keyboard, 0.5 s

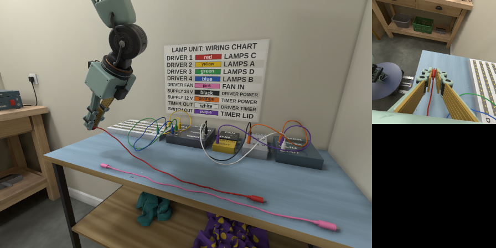R -351 180 614, -57 78 26, 38 -4 93, 12. Camera 1155, 0 29 96, 100 0 0

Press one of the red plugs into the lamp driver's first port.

> d90 r61 w71 k4 q3 l22 x12
